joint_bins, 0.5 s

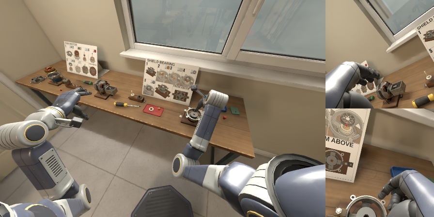R joints -28 35 49 108 -23 -88 17, 534 -281 151, 21 22 -95, 72 -69 0, 31, tips 15 15 124, 15 79 125, 6 44 74, -10 40 66, -22 39 60. L joints 46 27 -21 127 34 -82 -7, 500 288 282, 54 -5 -84, -84 8 -54, 96, tips 15 12 123, 21 -106 124, 4 -106 125, -13 -107 122, -28 -104 102. Torso joints 581. Base. Camera 117 -2 640, 66 -10 -74, -14 -99 1

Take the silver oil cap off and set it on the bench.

127 129 126 125 125 129 130 84 128 128 128 128 128 128 128 128 128 128 128 128 128 128 128 129 128 129 124 130 130 125 255 128 128 128 128 128 128 128 128 128 128 128 128 128 128 128 128 129 130 129
